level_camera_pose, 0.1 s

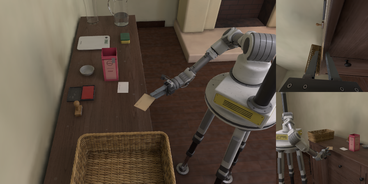R 79 883 872, -79 0 -61, 0 100 0, 24. Camera 1686, 0 70 72, 100 0 0
R520721468421500439500600500024

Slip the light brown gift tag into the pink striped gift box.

R520721468421500439500600500000
